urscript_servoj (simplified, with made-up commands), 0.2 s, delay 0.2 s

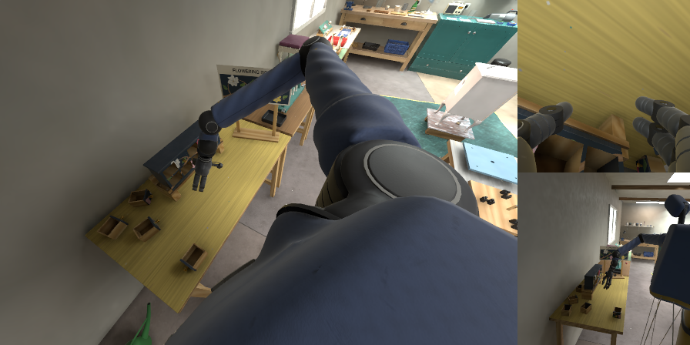R joints 88 52 -115 118 -46 -19 12, 685 -199 128, 26 26 -93, -72 69 0, 83, tips 0 -54 177, 15 52 178, -15 52 178. Torso joints 907. Base. Camera 110 -60 865, 43 -42 -80, -70 -71 0
servoj([1.5310, 0.9027, -1.9987, 2.0586, -0.7960, -0.3381, 0.2027])
rq_move(116)
set_thumb([0.000, -0.054, 0.177])
set_index([0.015, 0.052, 0.178])
set_middle([-0.015, 0.052, 0.178])
set_torso([0.907])
set_base([0.000, 0.000, 0.0000])

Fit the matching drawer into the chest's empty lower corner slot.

servoj([1.5158, 0.7611, -2.0043, 2.0803, -0.7700, -0.3024, 0.0357])
rq_move(115)
set_base([0.000, 0.000, 0.0003])
